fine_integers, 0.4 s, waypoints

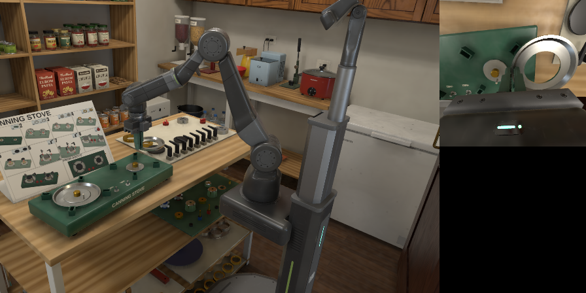R 527 225 135, 0 0 -100, 11 -99 0, 5. Base. Camera -493 1019 732, 55 -72 -42, -78 -63 7
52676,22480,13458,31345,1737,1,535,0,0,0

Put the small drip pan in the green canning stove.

49490,31432,12803,31400,1636,-21,0,33,-38,5
